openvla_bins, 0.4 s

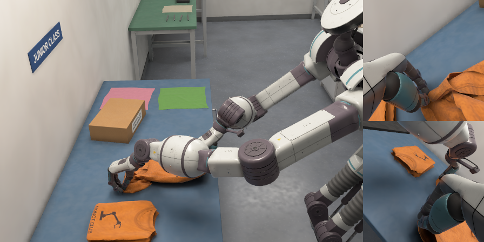R 93 187 1628, 1 87 50, -96 16 -25, 0, tips 19 50 154, 27 63 155, 6 63 154. L -245 271 1649, -4 85 52, 99 12 -12, 0, tips 23 -52 153, 31 -70 154, 6 -61 154. Base. Camera 1892, -4 -86 -51

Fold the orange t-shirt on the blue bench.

144 156 128 129 126 123 0 128 128 128 128 128 128 128 128 128 128 128 128 128 128 128 0 128 128 128 128 128 128 128 128 128 128 128 128
